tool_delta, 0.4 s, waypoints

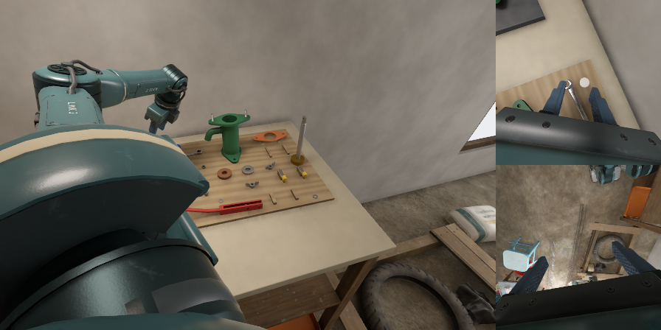R 489 187 -205, 0 100 0, -58 0 81, 110. L -300 425 684, -47 87 16, 33 0 94, 41. Base. Head 54 40. Camera 558, 0 64 76, 100 0 0

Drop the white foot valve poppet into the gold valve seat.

R500501500500500500500 L501500501500500500500 B514492451 E500500
